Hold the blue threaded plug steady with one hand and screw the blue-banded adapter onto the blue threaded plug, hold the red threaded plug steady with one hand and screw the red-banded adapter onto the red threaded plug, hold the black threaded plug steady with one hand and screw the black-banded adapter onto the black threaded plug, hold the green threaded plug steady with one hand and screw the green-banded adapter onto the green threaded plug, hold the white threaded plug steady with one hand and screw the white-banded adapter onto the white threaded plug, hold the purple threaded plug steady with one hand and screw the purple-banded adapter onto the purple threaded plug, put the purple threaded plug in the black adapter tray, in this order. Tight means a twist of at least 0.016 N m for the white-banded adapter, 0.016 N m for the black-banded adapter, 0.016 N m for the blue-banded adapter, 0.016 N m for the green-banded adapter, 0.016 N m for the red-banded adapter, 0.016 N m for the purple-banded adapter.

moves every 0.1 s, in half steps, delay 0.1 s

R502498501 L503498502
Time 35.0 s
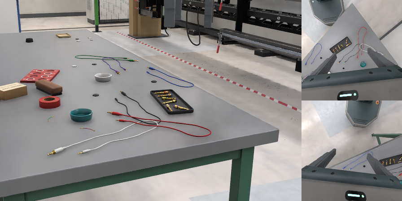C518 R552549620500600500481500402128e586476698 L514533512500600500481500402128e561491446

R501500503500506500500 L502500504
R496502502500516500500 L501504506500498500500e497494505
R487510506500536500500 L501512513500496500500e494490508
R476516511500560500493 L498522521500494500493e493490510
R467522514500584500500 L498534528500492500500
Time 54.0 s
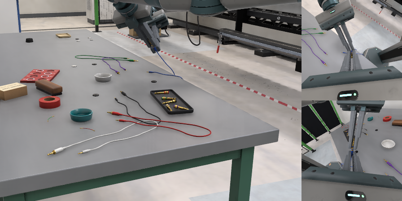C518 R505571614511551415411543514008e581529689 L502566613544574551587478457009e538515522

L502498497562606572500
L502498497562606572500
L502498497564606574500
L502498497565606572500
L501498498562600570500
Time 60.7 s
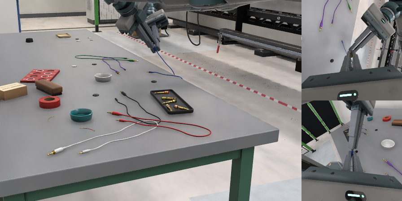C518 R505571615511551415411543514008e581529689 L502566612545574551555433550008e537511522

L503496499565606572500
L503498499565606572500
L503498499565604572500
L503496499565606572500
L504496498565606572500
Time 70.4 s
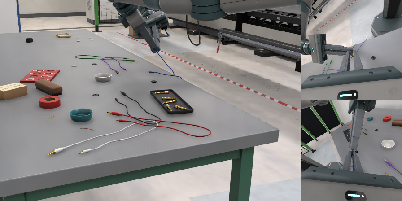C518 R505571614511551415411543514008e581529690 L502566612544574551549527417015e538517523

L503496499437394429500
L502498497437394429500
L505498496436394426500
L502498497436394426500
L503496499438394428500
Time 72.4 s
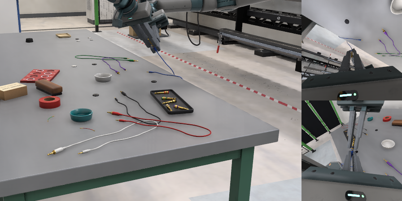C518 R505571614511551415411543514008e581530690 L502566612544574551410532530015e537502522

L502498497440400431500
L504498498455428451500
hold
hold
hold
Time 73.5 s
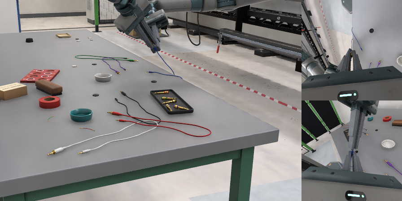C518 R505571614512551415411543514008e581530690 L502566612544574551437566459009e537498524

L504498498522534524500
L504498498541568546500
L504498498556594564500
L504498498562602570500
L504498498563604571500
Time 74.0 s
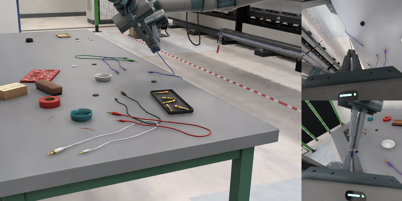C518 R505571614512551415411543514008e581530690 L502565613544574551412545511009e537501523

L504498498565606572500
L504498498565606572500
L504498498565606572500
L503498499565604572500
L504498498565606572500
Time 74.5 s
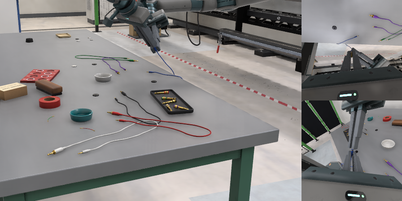C518 R505571614511551415411543514008e581530690 L502566612545574551436487575009e537505522

L504498498565606572500
L502498497565606572500
L503498499565604572500
L503498499565604572500
L503498499567604573500e501516513
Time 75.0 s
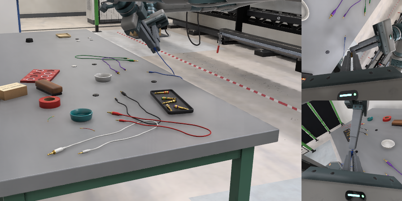C518 R505571615511551415411543514008e581530690 L502566612545574551521436574009e537510522

L504498498567606573500
L504498498565606572500
L504498498564606574500
L503498499565606572500
L503496499565606572500
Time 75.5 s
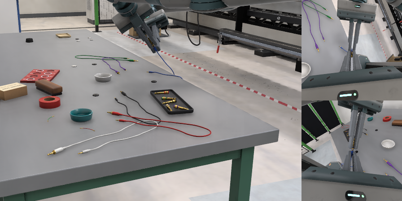C518 R505571614511551415411543514008e581529690 L502566612544574550586449499009e537513522

L503496499565606572500
L503496499565604572500
L504498498565606572500
L504498498565606572500
L504498498565606572500
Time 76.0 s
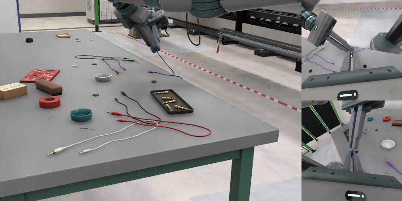C518 R505571614511551415411543514008e581529690 L502566612544574551565512425009e538516523

L503496499565606572500
L504496498565606572500
L504496498560600569500
L504498498543570550500
L504498498523538527500
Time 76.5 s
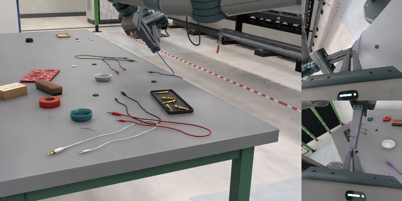C518 R505571614512551415411543514008e581529689 L502566612544574551476564427009e538519523

hold
hold
hold
hold
L504496498479466477506
L504496498459432454500
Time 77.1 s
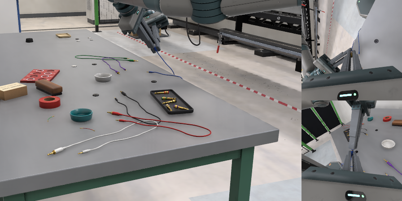C518 R505571614512551415411543514008e581529689 L502566612544574551470565431009e538519523

L504496498443404434500
L502498497438396428500
L502498497438394428500
L502498497435394428500
L504498498435394428500e499484509
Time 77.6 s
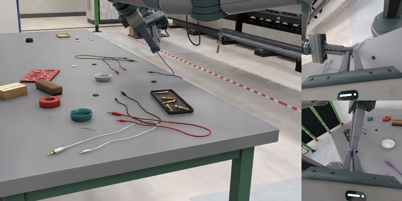C518 R505571614511551415411543514008e581529689 L502565612544574551549528417015e538517523

L503498499435394428500
L503498499438394428500
L504496498438394428500
L504498498438394428500
L502498497435394428500
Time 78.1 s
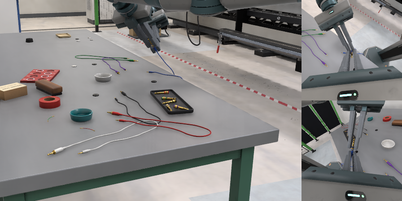C518 R505571614511551415411543514008e581529690 L502566613545574551589466470015e538515523

L502498497435394428500
L504498498435394428500
L504496498437394429500e496480509
L504498498437394429500
L501496498437394429500
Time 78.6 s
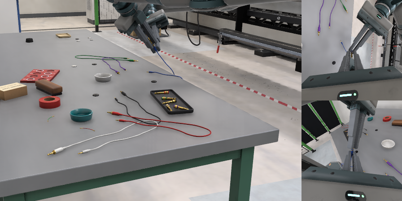C518 R505571614511551415411543514008e581529690 L502566612545574551541433562015e537510522

L503498499438394428500
L503498499438394428500
L504498498436394426500
L504496498435396428500
L504498498435396428500
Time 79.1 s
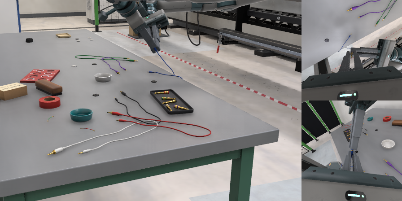C518 R505571614511551415411543514008e581529690 L502566613544573552459465584015e537507521

L504496498435396428500
L504498498435394428500
L504498498435394428500
L504498498437394429500
L502496497438394428500
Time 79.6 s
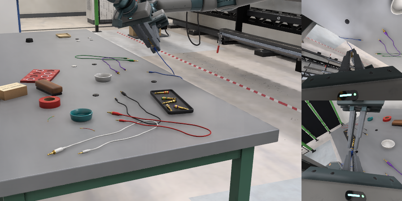C518 R505571614511551415411543514008e581529690 L502566613544574551410539522015e537502522

L502498497440400431500
L502498497457428450500
hold
L504498498
hold
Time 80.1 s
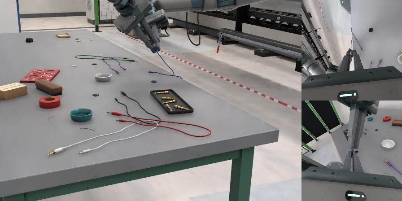C518 R505571614511551415411543514008e581529690 L502566612544574551436566460015e537499523

hold
L504498498500500500494
hold
hold
L504498498500500500497
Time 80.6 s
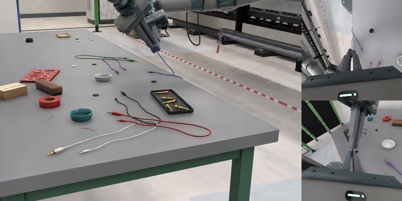C518 R505571614512551415411543514008e581529690 L502566612544574551437566460009e537499523

L504498498504506505500
L504498498521534523500
L504498498541568546500e502516508
L504498498556592564500
L504498498563602571500
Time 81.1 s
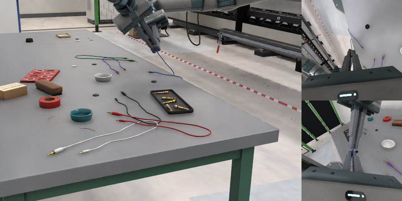C518 R505571614512551415411543514008e581529690 L502566612544574551417555493008e537501523

L503498499565604572500
L503498499565606572500
L503498499564606574500
L504498498564606574500
L504498498565604572500
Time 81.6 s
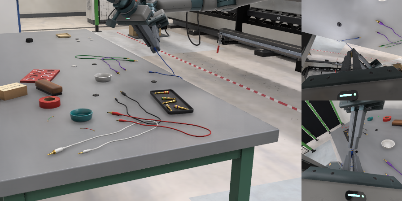C518 R505571615511551415411543514008e581529690 L502566613544574551424501565008e537505522

L504498498565604572500
L504498498565604572500
L503498499565606572500
L503498499565606572500
L503498499565606572500
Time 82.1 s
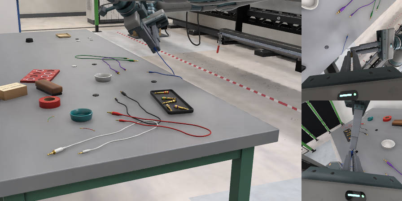C518 R505571614511551415411543514008e581529690 L502566612545574551512439578008e537510522

L503498499565606572500
L504498498565606572500
L504496498565606572500
L504498498565606572500
L504498498565606572500
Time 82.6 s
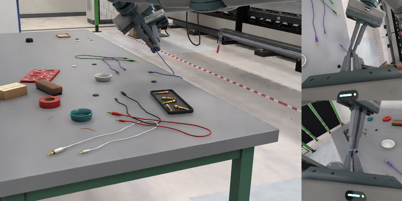C518 R505571614511551415411543514008e581529690 L502566612544574550583445508008e537513523

L503498499565606572500
L503496499566606570500
L503496499565606572500
L504498498565606572500
L504498498565606572500
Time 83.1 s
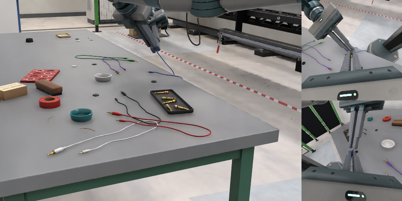C518 R505571614511551415411543514008e581529690 L502566613544574550571505430008e538517523

L504498498565606572500
L504498498565606572500
L503498499565606572500
L504498498560600569500
L503496499543572550500
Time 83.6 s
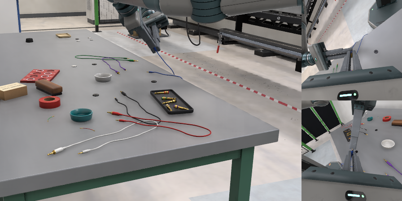C518 R505571614511551415411543514008e581529690 L502566612544574551490561421008e538519523

hold
hold
L504498498
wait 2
L504498498502502501512
hold
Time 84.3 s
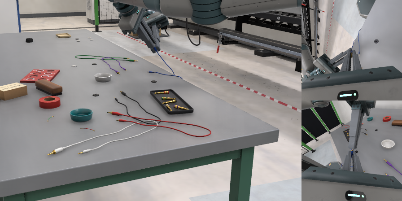C518 R505571614511551415411543514008e581529690 L502566612544574551470565431008e538520523

hold
L503498499500500500500
L502496497
L499492494
L496484488
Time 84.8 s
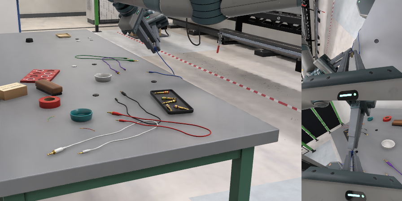C518 R505571614511551415411543514008e581529690 L502565612544574551469566431020e538520523

L489476481
R503498499504502498500 L484468473500498500500
R503500502507506493500 L481466463498496499500
R502504508515514481500 L480470453491488496500
R502508516525524469500 L483480446479476491500
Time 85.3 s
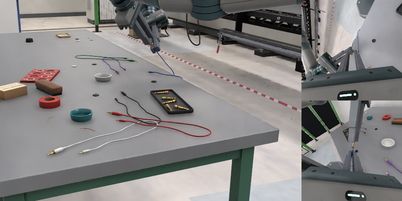C518 R505571615511554416413546518008e581528690 L498560607543574551472565430020e538516521

R500510522536536457500 L488492442465458484500e492468468
R501514527544546448500 L492504440451438477500e495468461
R502516530549556444500 L496512440440422475500e497470457
R502518533551562445500 L499520440437410475500
R501520534551568448500 L503526442438404478500
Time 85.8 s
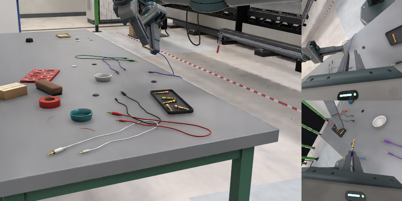C518 R504574620509571430441560554008e580520692 L496560596536583542510542410020e537511513

R502520533551572452500 L503528445438398481500
R502520533550574457500 L506532447443396484500
R503522531549576463500 L508534448446392488500
R501522532548580467500 L508536448451390491500
R502524530548582472500 L509536451453388495500
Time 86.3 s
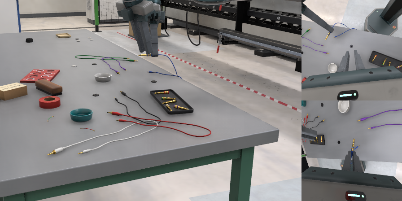C518 R504579627505590457499544590008e578506692 L497567585522594526575501434020e537506502

R500524529548586479500e475444462 L509536451457388500500
R501526527547586483500e474448456 L509536453461386505500
R502526526545584489500e473452451 L509536453466390508500
R502528523540578493500 L509532458472398510500
R502532518533564498500 L507526464479416510500
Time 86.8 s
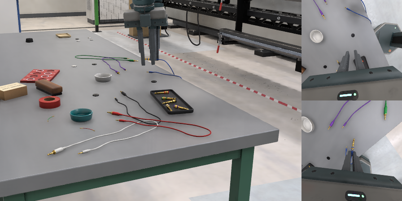C518 R504585633501599487558510581008e574495685 L498575575506599508599493511020e538502497

R502532516523546501500 L505518474484440509500
R502532511513528502500 L505510484491464506500
R503532507 L504504493495482504500
R502526504
R503518499
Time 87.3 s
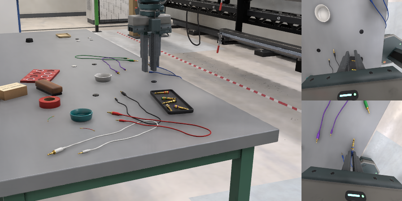C518 R504593635500600500578500563008e571494679 L499579570500600500589500546020e538501495

R501508498
R503504499
R503500499
hold
hold
hold
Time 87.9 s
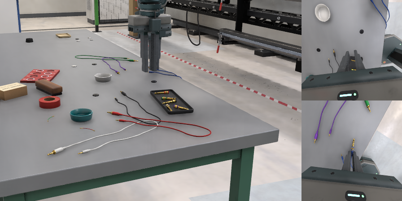C518 R504594635499600500578500563008e571494679 L499579570500600500589500546020e538501495

hold
L502498501
R502498501
hold
L502498501
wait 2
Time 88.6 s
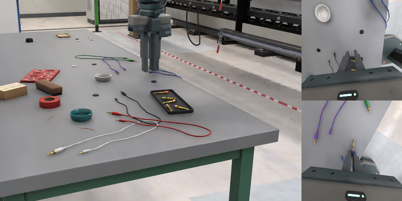C518 R504594636499600500578500563008e571495679 L499579571500600500589500546020e538501495

hold
R503498499500500500514
R503498499500500500512
hold
hold
R503496499
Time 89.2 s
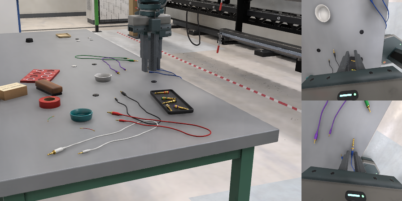C518 R504594636499600500578500563020e571495679 L499579571500600500589500546020e538501495

R503492499
R503484499
R503472499502498501500
R507460497502494501500
R515452488500478500500
